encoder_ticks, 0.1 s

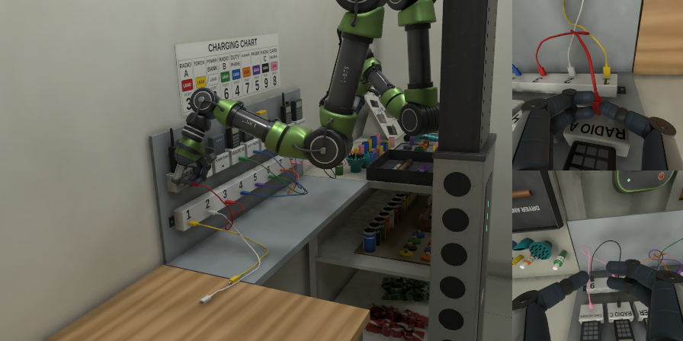R joints 35 -14 139 -25 -90 -128, 333 -435 282, 23 0 -97, 1 100 0, 21, tips 0 -19 130, 12 19 130, -12 18 130. L joints 7 7 106 -25 -92 -107, 552 289 216, 21 -21 -96, 19 97 -17, 4, tips 0 10 128, 12 -12 131, -12 -11 131. Torso joints 816. Base. Camera -310 1416 646, 48 -83 -27, -87 -49 -6
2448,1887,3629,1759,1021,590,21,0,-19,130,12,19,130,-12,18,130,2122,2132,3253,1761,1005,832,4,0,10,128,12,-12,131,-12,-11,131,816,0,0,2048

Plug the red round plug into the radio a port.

2446,1889,3627,1757,1020,591,21,0,-19,130,12,19,130,-12,18,130,2124,2144,3238,1767,1006,833,0,0,-5,118,12,4,121,-12,4,122,815,0,0,2048
